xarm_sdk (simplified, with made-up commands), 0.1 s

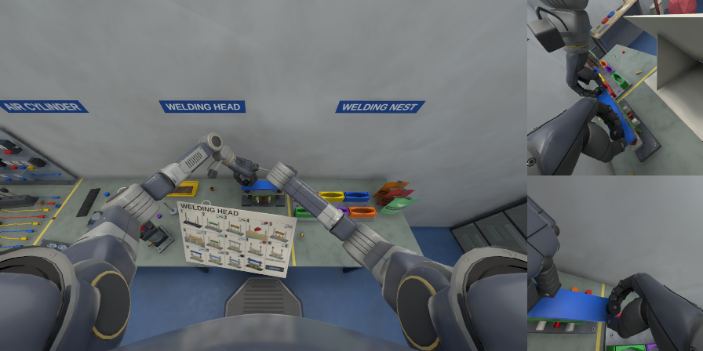R 532 -76 168, -1 1 -100, 93 -36 -1, 21, tips 14 29 124, 24 65 125, 6 66 124, -10 42 56, -22 42 51. L 532 80 169, 0 1 -100, 12 99 1, 21, tips 18 -29 124, 24 -64 125, 6 -66 125, -10 -40 58, -21 -41 53. Base. Head 0 54. Camera 105 1 820, 58 0 -81, 0 -100 0
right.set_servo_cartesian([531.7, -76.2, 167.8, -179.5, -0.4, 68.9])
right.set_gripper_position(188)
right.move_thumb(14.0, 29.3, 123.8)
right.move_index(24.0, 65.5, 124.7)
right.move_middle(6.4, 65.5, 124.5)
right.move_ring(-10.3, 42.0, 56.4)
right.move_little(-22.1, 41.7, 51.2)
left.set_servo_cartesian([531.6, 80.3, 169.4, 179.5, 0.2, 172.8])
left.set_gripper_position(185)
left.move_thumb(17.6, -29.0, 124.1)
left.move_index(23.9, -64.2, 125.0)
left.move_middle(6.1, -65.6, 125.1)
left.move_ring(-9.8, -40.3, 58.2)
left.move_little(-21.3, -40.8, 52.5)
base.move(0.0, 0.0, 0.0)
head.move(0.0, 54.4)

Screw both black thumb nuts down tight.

right.set_servo_cartesian([533.3, -76.3, 168.8, -180.1, -0.2, 56.1])
right.set_gripper_position(217)
right.move_thumb(14.4, 28.4, 123.9)
right.move_index(23.7, 67.0, 124.8)
right.move_middle(6.4, 66.8, 124.5)
right.move_ring(-9.9, 41.2, 57.3)
right.move_little(-21.4, 41.0, 51.8)
left.set_servo_cartesian([533.4, 78.4, 169.2, 180.0, 0.0, 160.1])
left.set_gripper_position(214)
left.move_thumb(17.2, -27.8, 123.9)
left.move_index(23.7, -65.3, 124.8)
left.move_middle(6.1, -66.8, 125.0)
left.move_ring(-9.9, -40.4, 59.4)
left.move_little(-20.8, -40.1, 53.2)
base.move(0.0, -0.2, 0.0)
